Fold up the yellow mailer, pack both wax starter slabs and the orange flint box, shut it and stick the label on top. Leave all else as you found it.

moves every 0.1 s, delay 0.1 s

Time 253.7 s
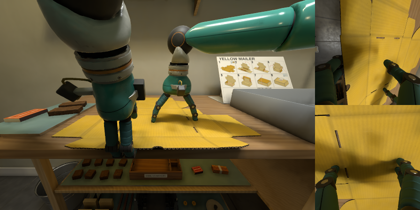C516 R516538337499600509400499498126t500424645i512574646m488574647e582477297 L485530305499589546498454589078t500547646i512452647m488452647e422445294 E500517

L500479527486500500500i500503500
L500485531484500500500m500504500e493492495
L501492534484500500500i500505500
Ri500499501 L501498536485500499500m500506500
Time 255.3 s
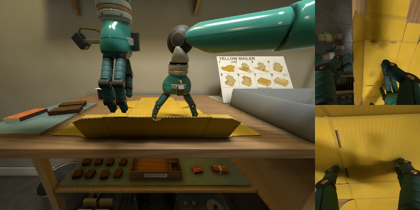C516 R516537337499600509400499499126t500424645i512575646m488574647e582477297 L479513312498599510498490599070t500543646i512456647m488455647e412436288 E500517

L472512458493500506500t500501500i500502500m500502500e483499491
Re500503500 L472513459493500507500i500496501m500496501e485499491
L472513459494499507500i500492501m500491501e485501492
Ri500495502 L474512460494499506500m500496500e487503493
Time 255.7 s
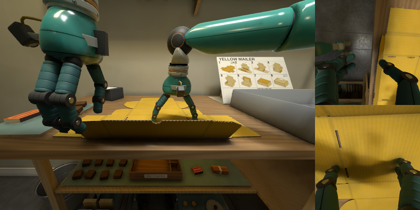C516 R516537338499600509400499498126t500424645i512575646m488574647e582477297 L465518291488599500498500600061t500539645i512462647m488462647e403435282 E500517

L478510467495500505500e489502494
Rt500504502 L483509476496500504500e494501496
L491518488
L498527500
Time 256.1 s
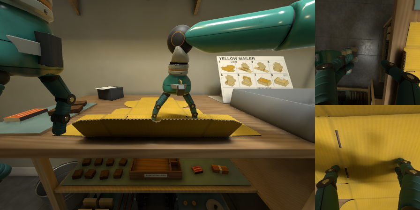C516 R516537338499600509400499498126t500424646i512575646m488574647e582477297 L458522279483598495497505600063t500541645i512461647m488460646e400435280 E500517

L500531505
Rt500505501i500494502 L500528507
L497514514501500499500
L494499523503500497500
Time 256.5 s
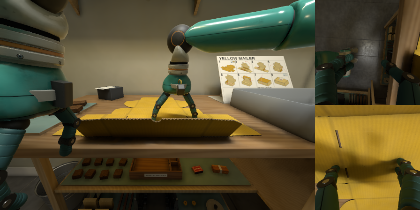C516 R516537338499600509400499498126t500424645i512575646m488574647e582477297 L458534281483598494497505600064t500541645i512461647m488460646e401443284 E500517

L493491529504500496500e486493488
L494489531504500495500
Ri500493502 L500490532504501495500
L507491532504501495500
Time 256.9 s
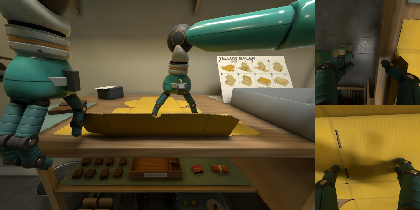C516 R516537338499600509400499498126t500424645i512575646m488574647e582477298 L455530294489599500498500600063t500541645i512461647m488460646e396441280 E500517

Rt500506503 L515494529505500494500
Ri500493503 L521496525507500494500
L526499519508501494500
L530501513508501494500e514499510
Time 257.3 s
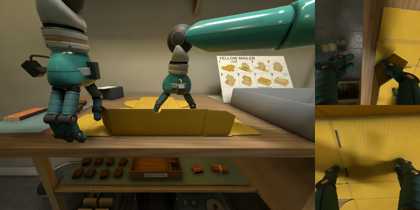C516 R516537338499600509400499498126t500424645i512575646m488574647e582477297 L464527306498599510498490599063t500541645i512461647m488460646e398442282 E500517

Ri500492503 L532504505506500492500t500501500
L532507499504501492500
L528511492502501493500
L523511489501501494500
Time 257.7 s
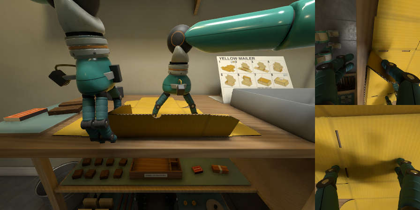C516 R516537338499600509400499498126t500424645i512575646m488574647e582477297 L477530306509598517497483599064t500542645i512461647m488460646e404444287 E500517

Ri500492504 L517512488500501495500
Ri500491504 L511510490
Rt500506503 L501501498500500500500
R502507499t500508501i500491501m500496500 L492489507500500502500t500499500
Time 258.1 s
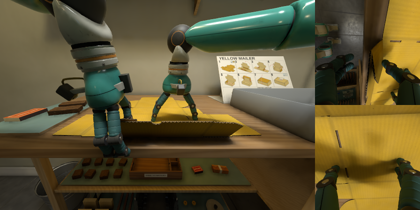C516 R516537338499600509400499498126t500425645i512575647m488574647e582477297 L482534302513598517497483599065t500542645i512461647m488460646e406447289 E500517

R504495502502499503500t500513500i500486500m500488500 L484478509500500503500e491483489
R507480505504499506500i500487500 L480472505500499505500e487478486
R509461508506499510500t500511499i500490499m500489499 L485466498500499505500e490476486
R510450509507499512500t500507499i500490499m500489499 L493464493500500504500
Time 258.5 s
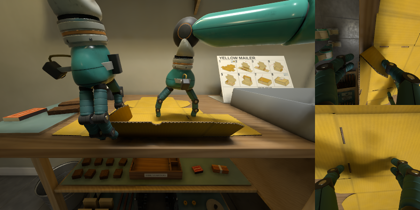C516 R518531339493599513400494497108t500437646i512561647m488562647e586475296 L475524304508598518497483598064t500542645i512461647m488460646e402441284 E500517

R511448511508500513500t500506500i500489500m500489500 L499469492
R513454513507501514500t500505500i500488500m500488500 L504480493t500496500i500504500m500504500
R517463519506505518500t500506500i500487500m500487500 L513491496500500498500t500488500i500512500m500512500
R521477525504510521500t500508500i500490500m500490500 L523500499502500495500t500488500i500512500m500512500
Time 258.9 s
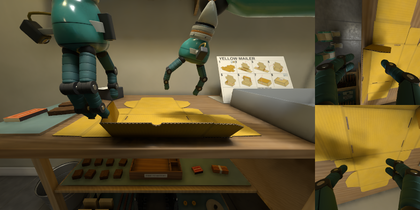C516 R523508346470592525405470498084t500445645i512546647m488546646e601469290 L477512301507598518497482598056t500537646i512464647m488464646e402434281 E500517

R525489530503513524500t500509500i500495500m500495500 L530505500503500493500t500488500i500512500m500512500
R527494533502515526500t500509500i500497500m500497500 L533506499503501492500t500497499i500503499m500502499e517504512
R528496534502516528500t500509500 L534507499503501491500t500486496i500511497m500510498e519503512
R527497534502516528500t500509500i500489499m500489499 L534506499503501491500t500496500i500504500m500504500
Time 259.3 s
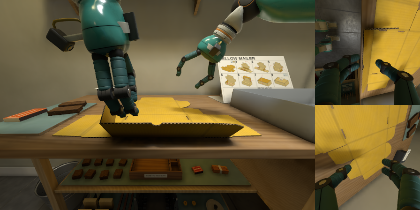C516 R534504360445575537424436516068t500456645i512541646m488541646e612476281 L491514301518596523496478597034t500526644i512475646m488474646e409435286 E500517

R527498533502516527500t500499500i500499500m500499500 L531506499503501492500
R525499533502515526500t500501500e508523487 L525504499503501493500t500497500i500503500m500503500
R519512531502512521500 L514503500t500485495i500512497m500512497
R513526528501509515500t500501500 Lt500498500i500502500m500502500
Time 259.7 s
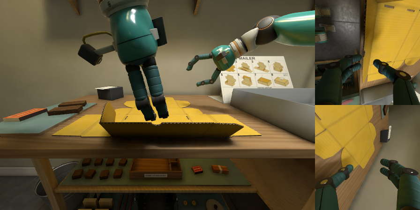C516 R543503373432553551454415526063t500458646i512538646m488538646e615483277 L501516301526593526495475597024t500520644i512480646m488479646e415438289 E500517

R505532521501505508500 Lt500506502i500496501m500497501
R499529513501502503500 L499500500
R498518506
R499507501
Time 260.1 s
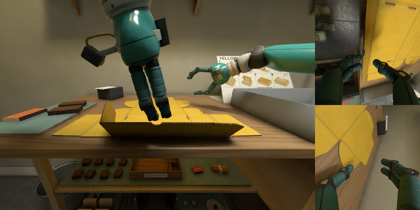C516 R545515381430545555465411528064t500459646i512539646m488539646e610494278 L501516301526593526495475597026t500522645i512479646m488479646e415438290 E500517

hold
hold
hold
hold
R500508500 L502508502501500500500t500498500i500501500m500501500
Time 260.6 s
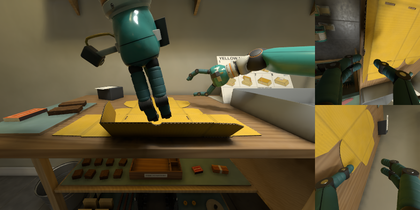C516 R545516381430545556465411528064t500459646i512539646m488539646e610495278 L501516301527593526495475597028t500523645i512478646m488478646e415438290 E500517

R500516499500501500500 L505516503502500499500t500491497i500506498m500506498
R500521498499501500500 L506520504502500499500t500498500i500501500m500501500
R500520498 L506520505502500500500t500491497i500507498m500507498
R500519498500501499500 L506520504502500500500t500502501i500500501m500500501e510512507
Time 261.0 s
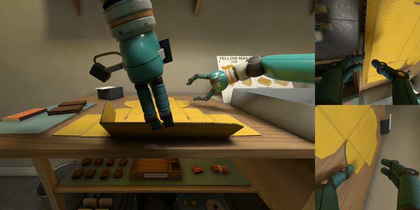C516 R545522380431545556465411529064t500459646i512539646m488539646e609498277 L503522303527592528495472596020t500518644i512481646m488481645e417442292 E500517

R500517498 L505517503502500500500t500498500i500502500m500502500e509509505
R500510499 L503510502t500504502i500498501m500498501
Li500498501
Lt500503501
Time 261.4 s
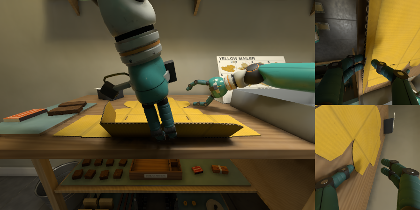C516 R545528380432546557465411529064t500459646i512539646m488539646e609501276 L505529304527592530495470595018t500518645i512483646m488482646e421446294 E500517

Lt500497501i500503501m500503501
Lt500495500i500505500
Lt500495500i500505500m500504500
Lt500494500i500506500m500505500
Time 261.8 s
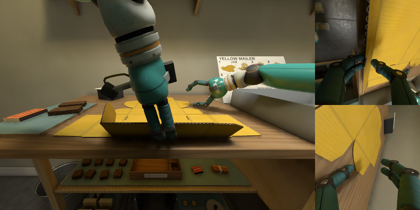C516 R545528380432546557464411529064t500459646i512539646m488539646e608501276 L505529304527592530495470595013t500515646i512485647m488484647e421446294 E500517

Lt500495500i500505500m500505500
Lt500495500i500505500m500505500
Lt500495500i500506500m500505500
Lt500495500i500505500m500505500
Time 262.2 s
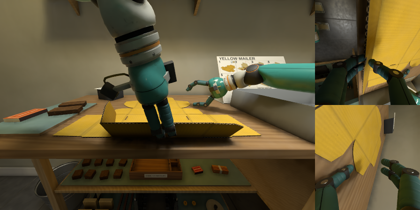C516 R545528380432546557465411529064t500459646i512539646m488539646e608501276 L505529304527592530495470595002t500510646i512491647m488490647e421446294 E500517

Lt500499499i500501499m500501499
Lt500488493i500509495m500510495
Lt500477485i500517490m500519490
Lt500470480i500523487m500524487
Lt500472482i500522488
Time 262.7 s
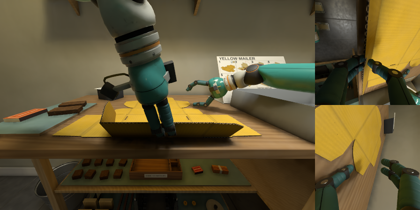C516 R545528380432546557465411529064t500459646i512539646m488539646e608501276 L505529304527592530495470595000t500507644i512493646m488491646e421446294 E500517

hold
Lm500524487
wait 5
L500498500
L499490501499499498500
L497481503497499496500
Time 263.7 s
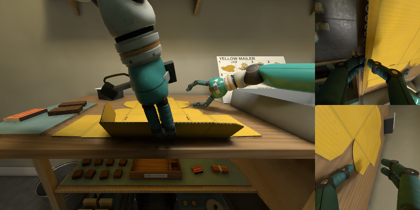C516 R545528380432546557465411529064t500459646i512539646m488539646e608501276 L505528304527592530495470595000t500506644i512494646m488491646e421446294 E500517

L496477504495500495500
L497476504495500494500
L497476503496500495500e484488490
R499500501 L497478503496500496500e487489491
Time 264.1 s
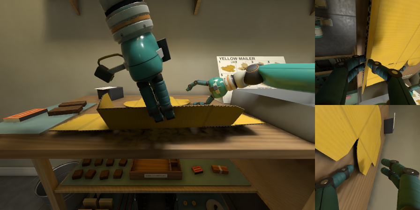C516 R545528380431546557465411529064t500459646i512539646m488539646e608501276 L504519305533591525492476597000t500506644i512494645m488491646e413443290 E500517

R494500504 L498487502497500497500
R487500509
R482499512e485496512
R482500513e484495513
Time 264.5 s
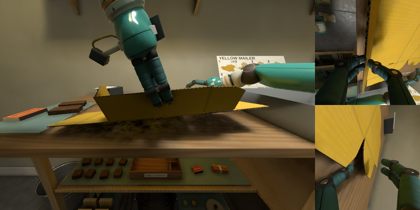C516 R542528382431546557465411529064t500459646i512539646m488539646e606501278 L503513306537590522491480598000t500506644i512494645m488491646e410440288 E500517

R482500513
R481501512
R482500512
R485500510 L500501500
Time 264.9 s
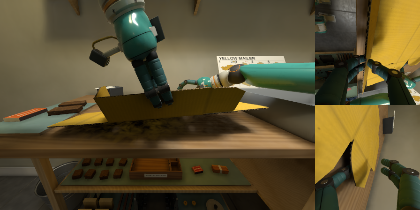C516 R533528388431546556465411529064t500459646i512539646m488539646e596500285 L503513306537590522491480598000t500506644i512494645m488491646e410440288 E500517

R492500506 L501509499502500502500
L503517497504500504500
L504522496504500504500
L503523496504500504500
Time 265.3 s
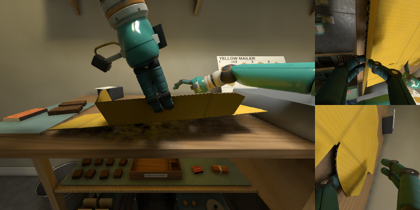C516 R530528390431546557464411529064t500459646i512539646m488539646e594499286 L504518305534591525492476597000t500506644i512494646m488492646e414442291 E500517

L503522497504500505500t500474483
L503520497504500505500t500480489i500517492m500519491e518506508
L502512498t500493497i500506498m500507498
Lt500501500i500499500m500499500
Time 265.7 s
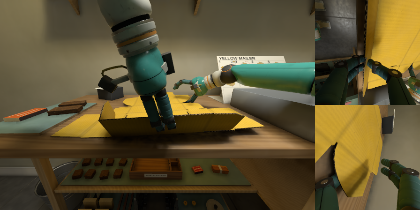C516 R530528390432546557465411529064t500459646i512539646m488539646e594499286 L505526304529591529494471596000t500506644i512493646m488492646e419445293 E500517

R499499500 Lt500502500i500498500m500498500
Lt500503499i500497499m500497499
Lt500503499i500496499m500496499
Lt500514500i500487500m500488500
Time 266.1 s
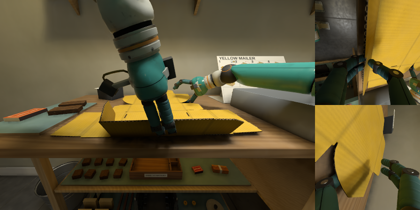C516 R530528390432546557465411529064t500459646i512539646m488539646e594499286 L505527304528591530494471595003t500510644i512491646m488489646e420445294 E500517

Lt500521501i500479501m500480501
Lt500526501i500474501m500475501
Lt500520501i500480501
Li500488500
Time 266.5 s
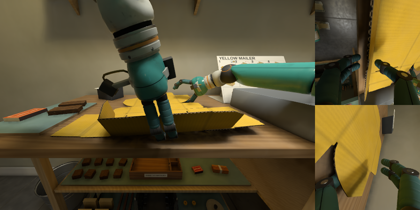C516 R530528390432546557465411529064t500459646i512539646m488539646e594499286 L505527304528591530494471595048t500533645i512468647m488467647e420445294 E500517

hold
hold
hold
Rt500501500
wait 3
L500498499
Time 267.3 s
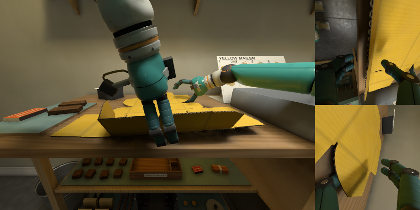C516 R530528390431546557465411529063t500459646i512539646m488539646e594499286 L505527304528591530494471595063t500541646i512460647m488461647e420445294 E500517

L497488496
L493475493501500501500
L488463494500500502500e487471486
L484459499498500504500
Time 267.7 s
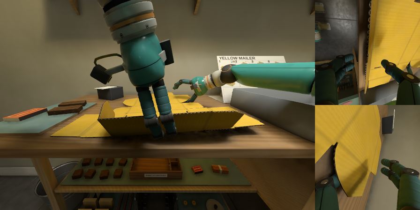C516 R530528390431546557465411529063t500459646i512539646m488539646e594499286 L503520302527591530495470595063t500541646i512460647m488461647e418442292 E500517

L481472517495500507500
L477488536491499510500
Rt500500499 L475496547490499512500
L477498545491500511500
